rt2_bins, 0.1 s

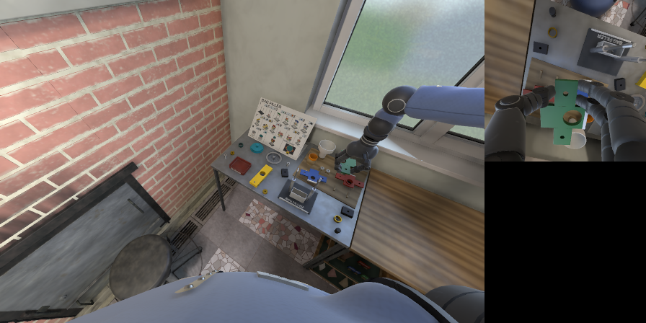R 636 -488 1028, 1 0 -100, 33 94 0, 34, tips 0 -27 176, 15 29 178, -15 29 178. Base. Head 2 50. Camera 133 -7 1670, 64 3 -77, 4 -100 -1

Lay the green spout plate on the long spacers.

0 123 140 134 127 128 157 224 128 128 128 128 128 128 128 128 128 128 128 128 128 128
